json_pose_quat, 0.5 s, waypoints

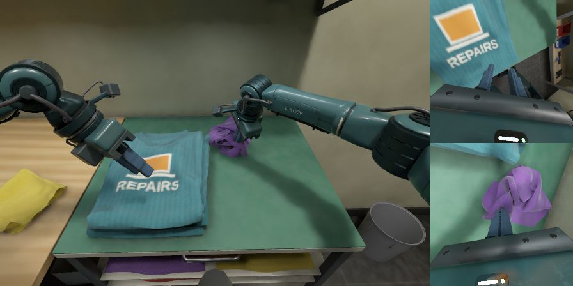R 644 -76 861, 33 10 -94, 89 31 34, 2. L 400 147 976, 8 -47 -88, -52 -77 37, 32. Base. Head 0 40. Camera 114 0 1283, 77 0 -64, 0 -100 0
{"right": {"position": [0.644, -0.076, 0.861], "rotation": [0.105, 0.570, 0.803, 0.139], "gripper": 0.002}, "left": {"position": [0.400, 0.147, 0.976], "rotation": [0.224, 0.936, -0.250, 0.105], "gripper": 0.032}, "base": [0.000, 0.000, 0.000], "head": [0.001, 0.698]}

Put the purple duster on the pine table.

{"right": {"position": [0.642, -0.076, 0.861], "gripper": 0.004}, "head": [0.000, 0.696]}
